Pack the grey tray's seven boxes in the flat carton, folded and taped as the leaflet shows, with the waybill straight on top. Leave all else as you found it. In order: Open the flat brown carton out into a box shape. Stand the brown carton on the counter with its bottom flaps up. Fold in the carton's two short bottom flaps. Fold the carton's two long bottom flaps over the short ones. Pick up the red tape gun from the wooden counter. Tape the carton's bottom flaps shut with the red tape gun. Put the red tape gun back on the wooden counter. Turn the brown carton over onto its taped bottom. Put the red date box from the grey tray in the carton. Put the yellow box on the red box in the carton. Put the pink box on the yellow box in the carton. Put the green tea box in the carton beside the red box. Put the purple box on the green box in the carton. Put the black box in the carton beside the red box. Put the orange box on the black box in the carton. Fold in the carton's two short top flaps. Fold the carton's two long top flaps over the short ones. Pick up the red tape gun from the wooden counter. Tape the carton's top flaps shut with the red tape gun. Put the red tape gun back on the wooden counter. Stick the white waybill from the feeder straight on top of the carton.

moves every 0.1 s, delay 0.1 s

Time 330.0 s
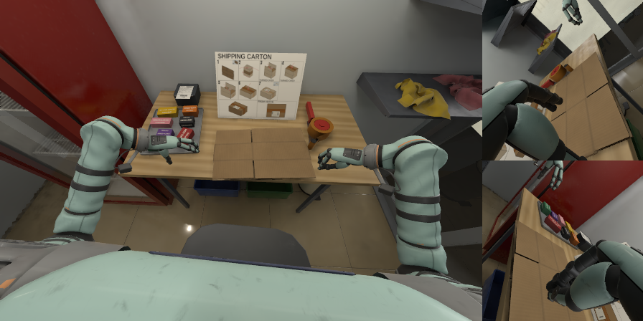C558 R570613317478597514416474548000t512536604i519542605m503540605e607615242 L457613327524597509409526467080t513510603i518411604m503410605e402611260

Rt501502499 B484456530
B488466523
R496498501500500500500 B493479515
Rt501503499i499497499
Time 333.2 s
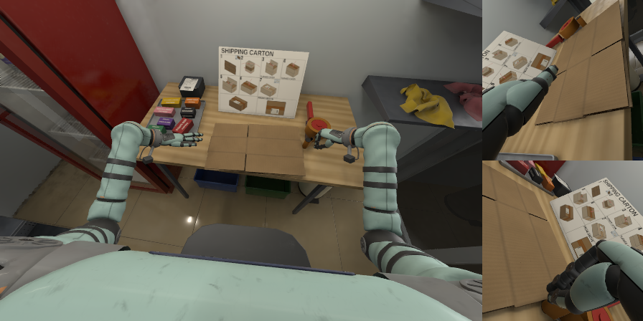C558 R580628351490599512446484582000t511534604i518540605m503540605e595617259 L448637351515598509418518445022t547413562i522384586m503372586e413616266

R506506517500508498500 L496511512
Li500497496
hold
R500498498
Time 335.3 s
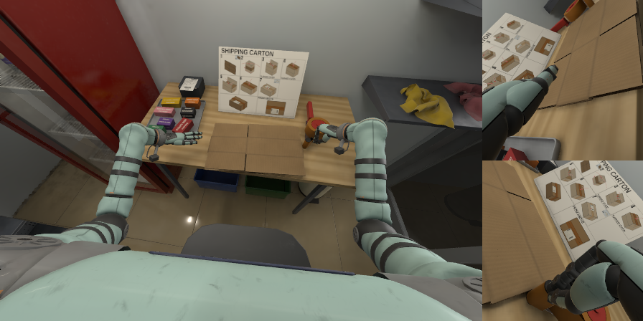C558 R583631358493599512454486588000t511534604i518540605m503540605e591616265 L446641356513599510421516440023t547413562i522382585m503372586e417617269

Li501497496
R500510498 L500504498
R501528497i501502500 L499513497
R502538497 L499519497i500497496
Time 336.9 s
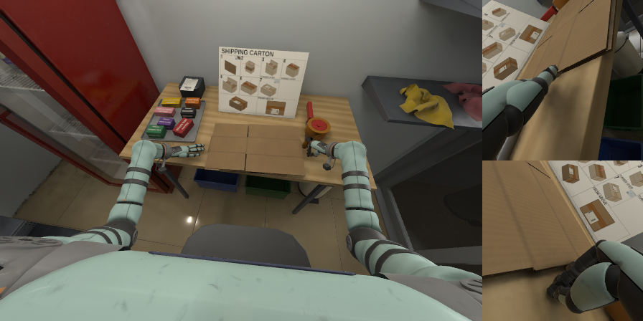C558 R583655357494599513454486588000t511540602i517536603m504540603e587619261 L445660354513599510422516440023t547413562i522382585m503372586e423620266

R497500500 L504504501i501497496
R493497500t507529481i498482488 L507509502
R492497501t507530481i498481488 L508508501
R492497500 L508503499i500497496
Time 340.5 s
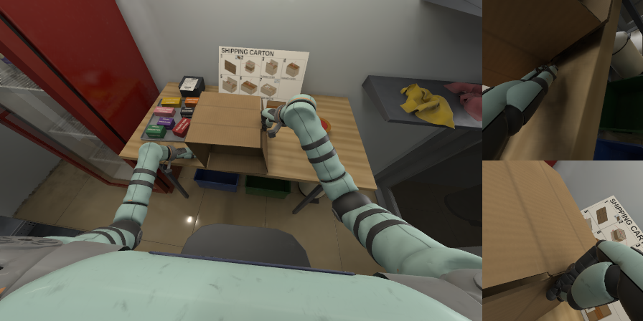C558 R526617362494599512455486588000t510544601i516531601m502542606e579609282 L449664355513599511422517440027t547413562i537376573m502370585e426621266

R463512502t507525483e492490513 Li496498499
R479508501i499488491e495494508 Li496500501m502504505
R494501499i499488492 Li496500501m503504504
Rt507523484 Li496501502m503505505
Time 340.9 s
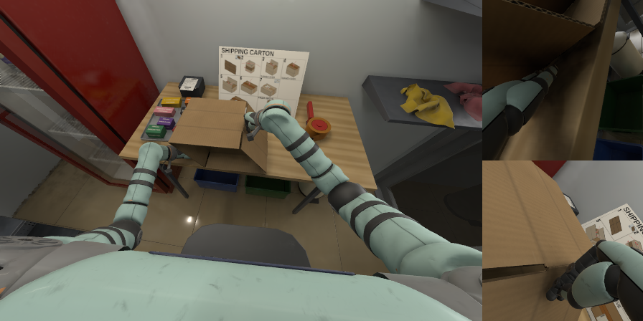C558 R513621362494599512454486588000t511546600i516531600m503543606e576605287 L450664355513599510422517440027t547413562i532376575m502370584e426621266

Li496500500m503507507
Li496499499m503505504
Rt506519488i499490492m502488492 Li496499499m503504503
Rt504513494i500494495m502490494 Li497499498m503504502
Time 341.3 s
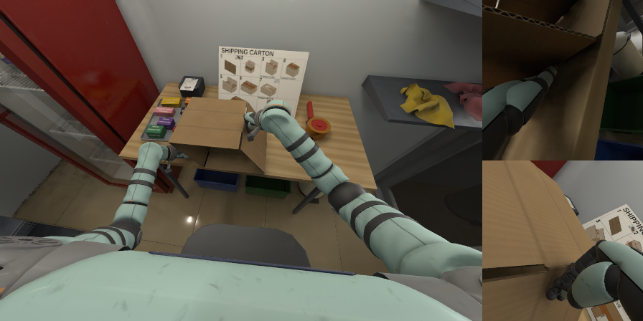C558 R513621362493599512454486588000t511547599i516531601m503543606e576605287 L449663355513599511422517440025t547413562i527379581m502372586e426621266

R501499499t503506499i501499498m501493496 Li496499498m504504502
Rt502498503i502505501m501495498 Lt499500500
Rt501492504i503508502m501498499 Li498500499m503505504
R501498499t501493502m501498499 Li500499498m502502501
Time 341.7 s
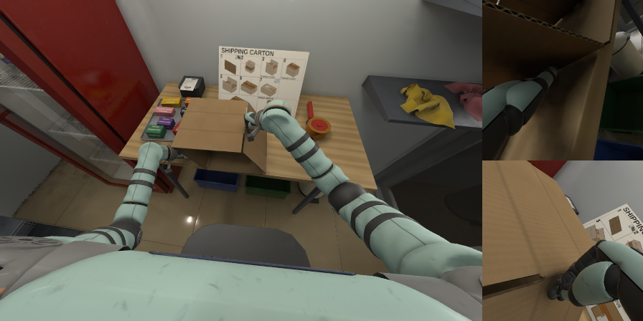C558 R513621362493599512454486588000t510545602i516533599m502543606e576605287 L450663355513599511422517440024t546413562i522380582m504372584e426621266

Ri503506502 Lm502501501
Rt500498502i502502502m501495498 Lt500499500i501499497m501504505
R508496498i501500501m501496498 Li501499497
R524489497t500489503i501508504m501503499 Li501499497
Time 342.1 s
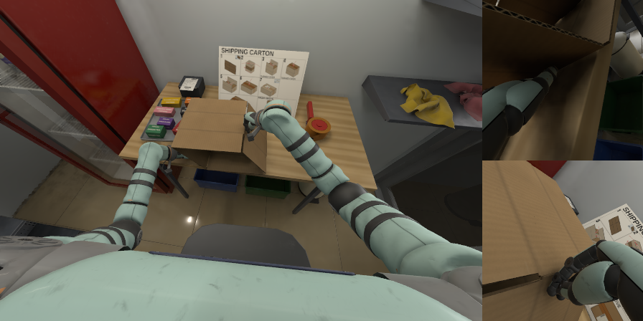C558 R514620362493599512454486588000t512546602i518535600m502544607e576605287 L450663355513599510422517440024t546413562i522380582m505371584e426621266

R536486496t500482503i501519504m500512500 Lt501500500i501499497m500503503
R541488496t500476503i500519503m500514499 Li501499496m500503504
R542492496t501477504i500520504m500512500 Lm499503504
R542495496t502482502i500513502m501507499 Lt501500500
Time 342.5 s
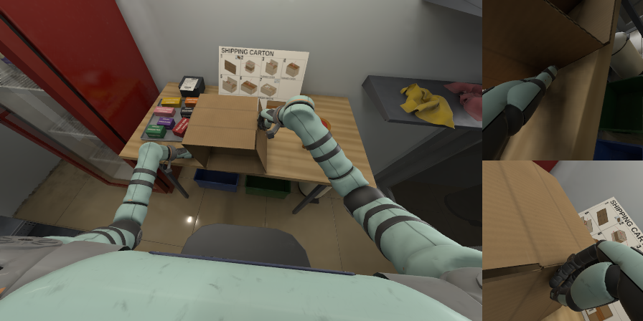C558 R529616361493599513454486588007t511532604i519550603m503554606e585605285 L450663355513599510422517440025t547413562i522379581m505371585e425621266

R542499496t501492500i499506502 Li500500501m499504505
R542503496 Lm500506506
R543506498t500498499i499501500 L495493498500501502500i500501503m499505506
R546508503 L484479495503503504500t499500500i500501501
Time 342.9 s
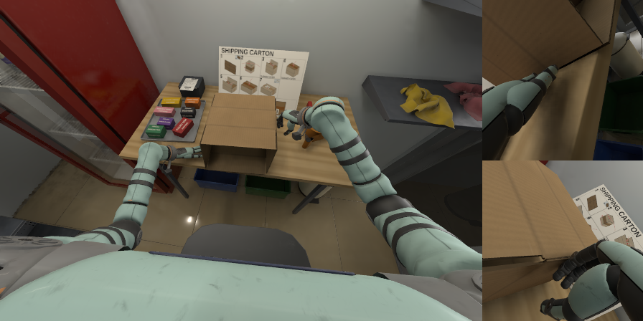C558 R548617360493599513454486588025t513521605i518559606m503559605e598604278 L449663355513599511422517440025t548413562i523379581m504372586e425621266

R548509504501500499500 L482469489509506509500
R548509500503499499500e519499480 L493467478517512515500m500497497e490503471
R539508488510499497500e515508467 L503469469522516518500m500496495
R521507468520498493500e510522445 L507470467524517520500
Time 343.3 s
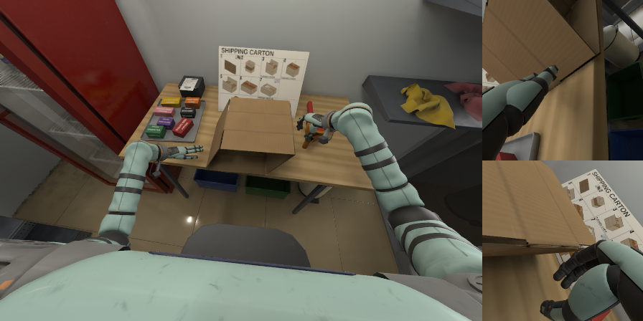C558 R569621360494598516453483587026t512520604i518559605m504559605e608603270 L444651348499596528412513454023t547413562i523380581m503374589e420621258

R505506454528497491500e501529428 L508471467525517520500
R497506450530496491500e492527420 L508472467525518520500m500499499
R493505450530496491500 L509474469524518520500
R492506452530496491500 L512479472524517520500
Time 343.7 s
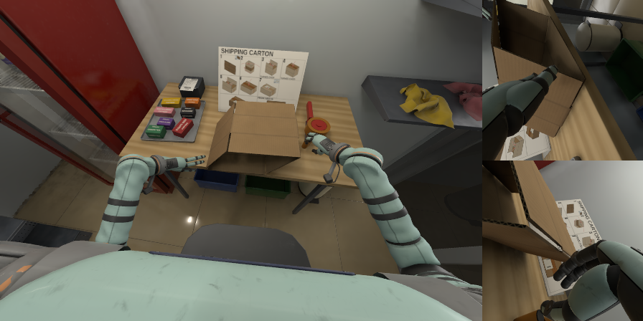C558 R571624343504584554445456572026t512520604i518559605m504559605e609614242 L447638336484575564402495481024t547413562i523380581m503371586e419622240

R489508455530496491500 L519485475524517520500
R484511461531496491500 L528492477524517520500
R478515469531496491500 L536500481524517519500e515496466
R469519478530496491500 L542507484524518519500e515497472
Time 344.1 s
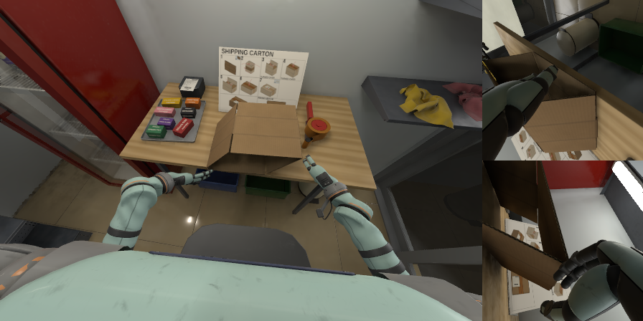C558 R566627326510550586434438543026t512520604i518559605m504559605e602615212 L457632326486542590405468500024t547413562i523380581m503371586e421620223

R462522487530496491500 L546511486525518520500
R456524493530496491500 L547512487524517520500
R461520496524496492500 L538510490519514516500
R479510499512497496500 L519505495510508508500
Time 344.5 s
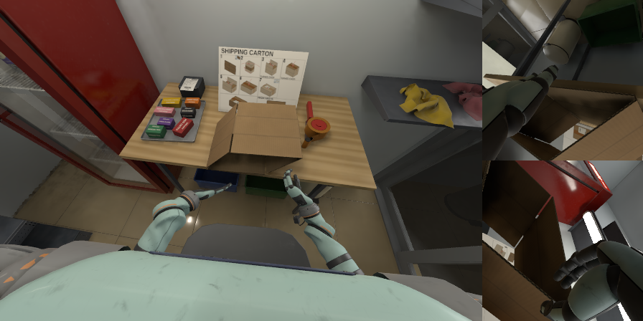C558 R550635320509506599424436511026t512520604i518559605m504559605e589620209 L478635320503505600420440505024t547413562i523380581m503371586e427619214

hold
hold
hold
hold
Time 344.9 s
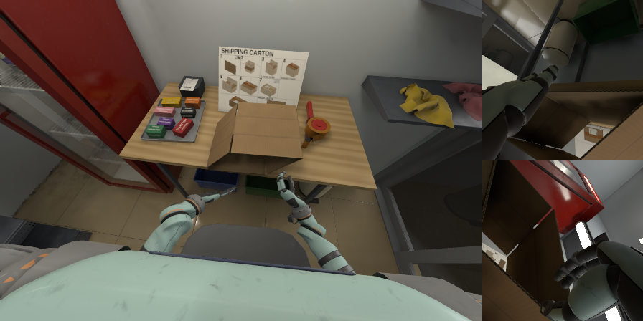C558 R547637320507500600422437506026t512520604i518559605m504559605e586622212 L481636319507500600423437506024t547413562i523380581m503371586e426619213

hold
R499499501 L499500501
hold
R499499501 L500499501
hold
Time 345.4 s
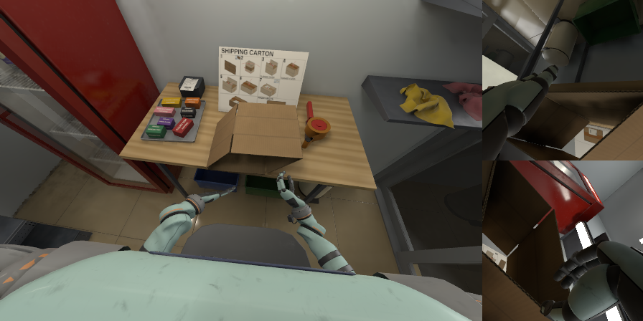C558 R547637320507500600422437506026t512520604i518559605m504559605e586622212 L481636319508500600423437506024t547413562i523380581m503371586e426619214

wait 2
Lt507505503i499503504m500501501
Lt519525516i498512513m500509509
Lt514550531i496520518m500521515
Lt489572539i496527518m500529515
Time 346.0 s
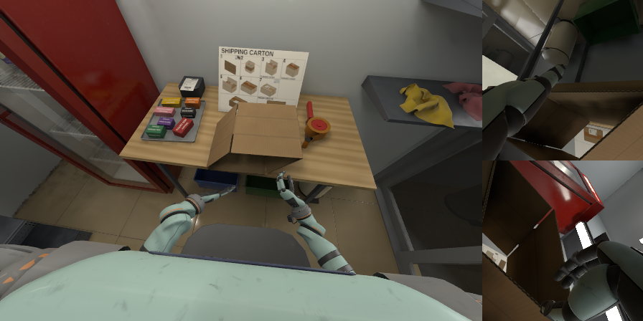C558 R547637320507500600422437506026t512520604i518559605m504559605e586622212 L481636319508500600423437506030t558423569i521385588m503376590e426619214

Lt456576530i497520512m500527512
Lt455555515i499513506m500517506
Lt468531502m500511503
Lt487515497
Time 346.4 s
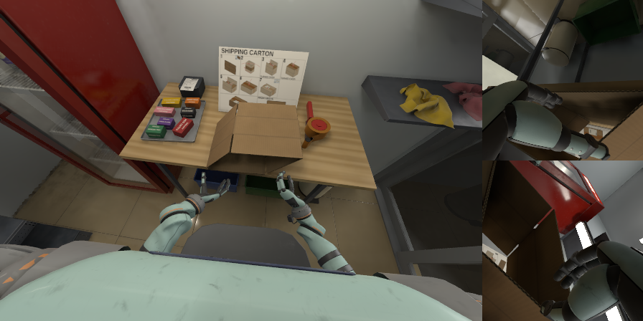C558 R547637320507500600422437506026t512520604i518559605m504559605e586622212 L481636319508500600423437506076t530496606i518410604m504404605e426619214

L500499501t491501499i500502500m500506500
R501499503 L501499506t494492500i500506500m500509500
R501499506500501501500 L502499512t496486501i500509500m500512500
R501499507 L502499515t498488500m500512500
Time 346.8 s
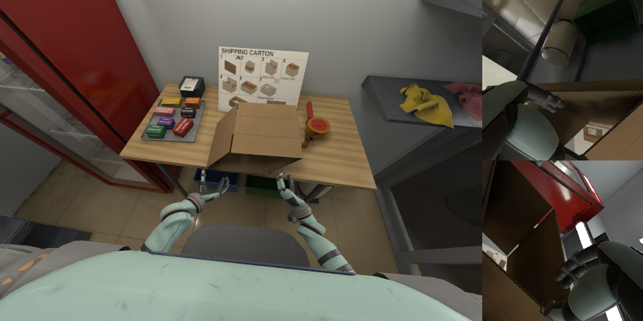C558 R547637321507500600423437506026t512520604i518559605m504559605e586622213 L481636321508500600423437506074t514503605i518419606m504415605e426619215

R501499507 L502499515500501501500t499489500i500508499m500512500e504506514
R502499508 L502499515t500489500i500510500m500512500
R502499507500500501500 L502499515t500487500i500511500m500512500
R502499506 L502499514500500501500t500489500i500512500m500512500
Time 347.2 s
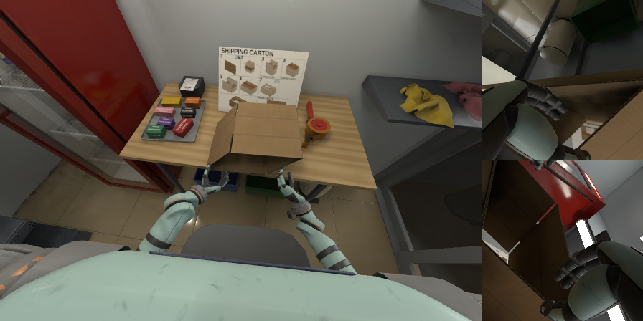C558 R548637324508500600423436506026t512520604i518559605m504559605e586623215 L482636328508500600423436506047t513489605i518430606m504429605e427622221

R501499507500501500500 L502499515t500498500i500501500m500501500
R501499514 L502499518t501487497i500509498m500505499
R502498520 L502498521t500498500i500505500m500504500
R503499523 L502499523t501490498i500509499m500505499
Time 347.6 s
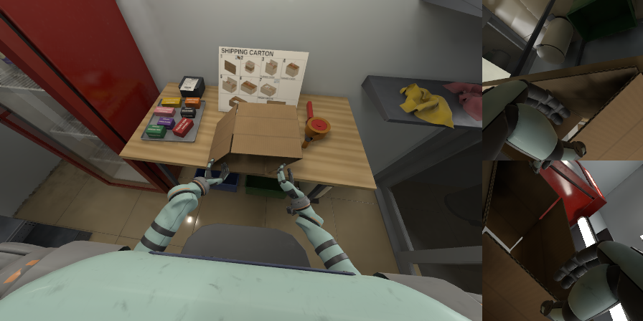C558 R548637328509500600424436507026t512520604i518559605m504559605e585624219 L483636334508499600424436506033t513482605i518436605m504435605e428624229

R502499523 L502499523t500503501i500499501m500501500e504503522
R501499514 L501498514i500499500m500502500
R500498504 L501498504
R500498499 L500499499
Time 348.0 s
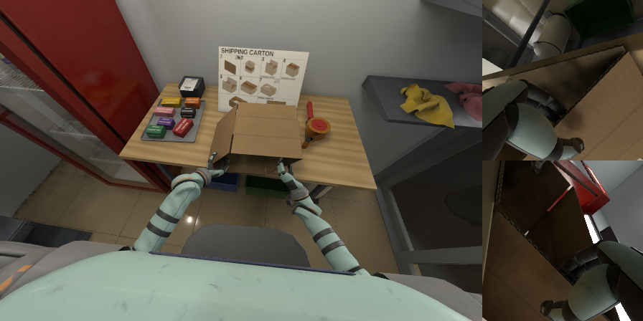C558 R549637337509500600424436507026t512520604i518559605m504559605e585625226 L483636343509500600424436506024t513478604i518441605m504440605e429625237

hold
hold
hold
hold
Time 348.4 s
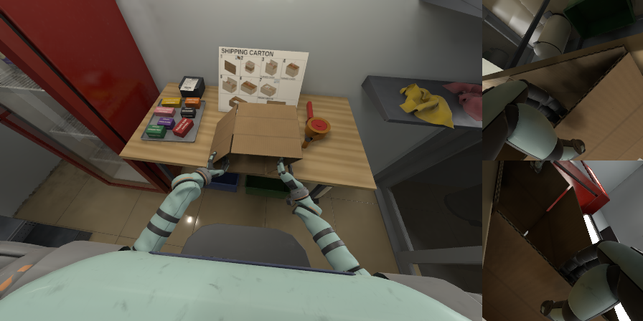C558 R549637337509500600424436507026t512520604i518559605m504559605e585625227 L484636343508500600424436506026t513480605i518441605m504442605e429625238

L500499499
hold
hold
hold
Rt500505500i500496500m500495500 Lt500495500i500504500m500505500
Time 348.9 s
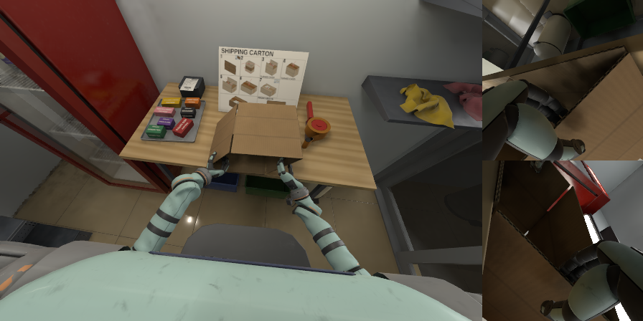C558 R549637337509500600424436507026t512520604i518559605m504559605e585625227 L484636343508500600424436506026t513480605i518441605m504442605e429625237

hold
Ri500496500 Lt500495500i500504500m500505500
Rt500504500i500496500m500495500 Lt500495500i500505500m500505500
Rt500503500i500496500m500495500 Lt500495500m500505500
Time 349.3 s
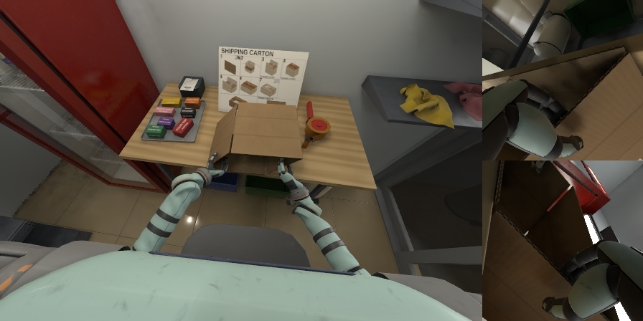C558 R549637337509500600424436507018t513524604i518555605m504555605e585625227 L484636343508500600424436506017t513476605i518445605m504446605e429625237

Rt500503500i500496500m500495500 Lt500495500i500505500m500505500
Rt500504500i500496500m500495500 Lt500495500i500505500m500505500
Rt500504500i500496500m500495500 Lt500495500i500505500m500505500
Rt500504500i500496500m500495500 Lt500495500i500505500m500505500
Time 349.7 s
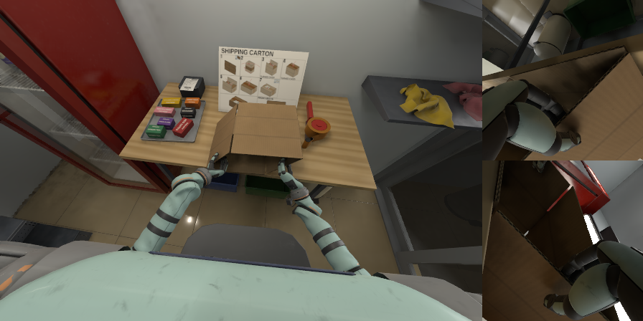C558 R549637337509500600424436507009t513528604i518550605m504548605e585625227 L484636343508500600424436506005t513470605i518451605m504452605e429625237

Rt500504500i500495500m500495500 Lt500495500i500505500m500505500
Rt500504500i500495500m500500499 Lt500499500i500505500m500500499
Rt500504500i500495500 Lt500492497i500504498m500503498
Rt500505499i499497499m500497499 Lt502478490i499512494m500508496
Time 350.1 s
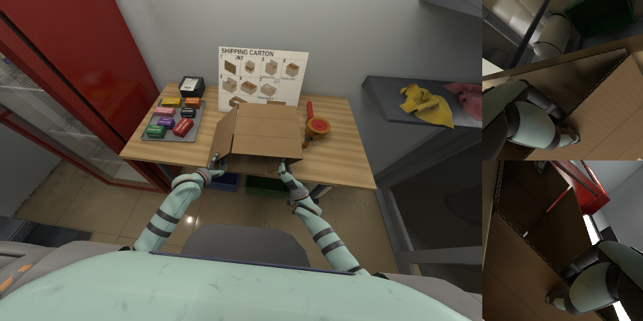C558 R549637337509500600424436507002t513531605i518546605m504545606e585625227 L484636343509500600424436506001t513468605i518454606m504454606e429625237

Rt502518492i499488494m500491497 Lt504466480i498520488m500512493
Rt504530482i498480488m501487494 Lt505464477i498522486m501514492
Rt505534478i498478486m501487492 Li498522487
Rt505534479m501487493
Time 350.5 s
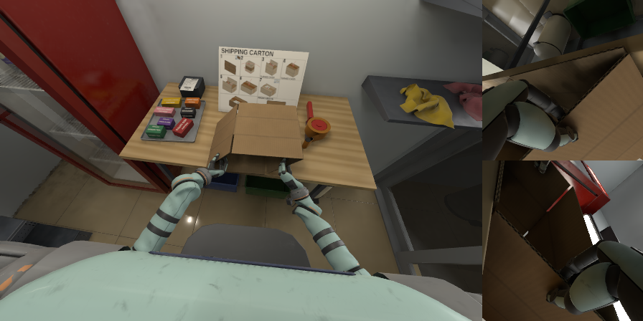C558 R549637337509500600424436507000t513533604i518543605m503544605e585625227 L483636343508500600424436506000t512465604i518456605m501455605e429625237

Ri498479488
hold
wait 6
Rm499486492
R499492500499500499500 L500492499499500498500
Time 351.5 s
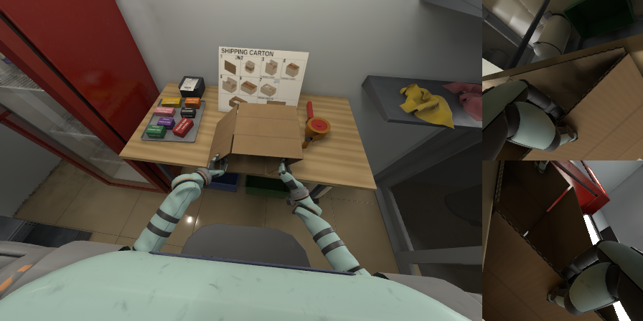C558 R549637337509500600424436507000t513534604i517543605m505544605e585625227 L484636343509500600424436506000t512465604i517456605m502455605e429625237

R498479500496500496500 L499479500496500495500
R498466501491499492500 L498465502492499491500e501501512
R496455502486498487500 L496455503487499487500e503501520
R495450503483497484500 L495451505483498484500
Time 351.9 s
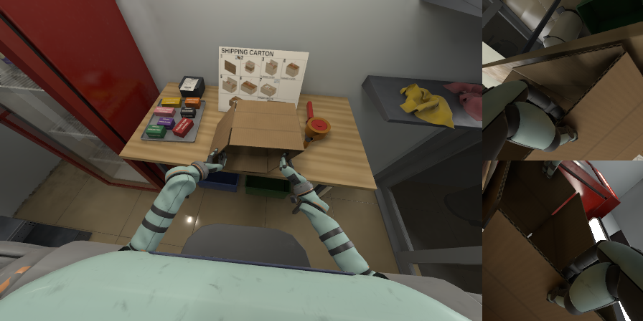C558 R549629337509507599419442511000t513534604i517543604m505544605e589624224 L483628343508506599419442510000t512465604i517456605m502455605e429626240

R495451504481496484500 L495451507481497483500
R495455506480495484500e544475549 L494454509480495484500e502496545
R494460508480494484500e540468562 L494459511480494484500e503493547
R494465509481492484500 L494464512480492484500e500489546
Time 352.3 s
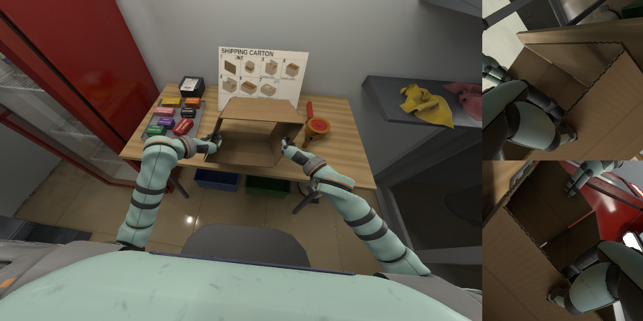C558 R546609339507532594407467519000t513534604i517543605m505544605e607615237 L481609345508531595407467519000t512465604i517456605m502455605e429625256

R494469511481491484500 L494468512480491485500e499486543
R494471511480490485500 L493470512480490485500m502515491
R495471511480490486500 L493471512481489486500
R495473513479490487500 L494473514480490488500
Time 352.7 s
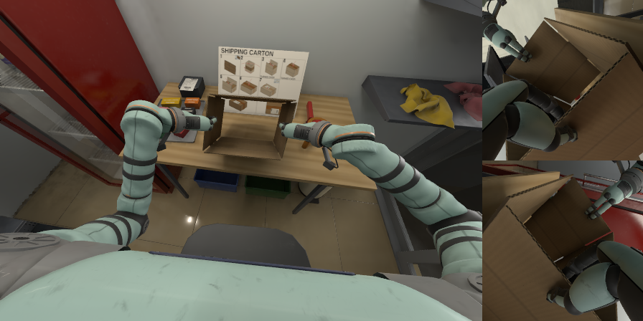C558 R543595344506559580400498509000t513534604i517544605m505543605e620593266 L478595351507560579401498510000t512465604i517456605m503455605e428619274

R495477517477490490500 L494477517479490490500
R495480520476491494500e484457540 L494481520477491493500e492469538
R495482522475492496500e476466537 L494484522476491495500e493465538
R495485523475493498500 L495486523476492498500e493462536
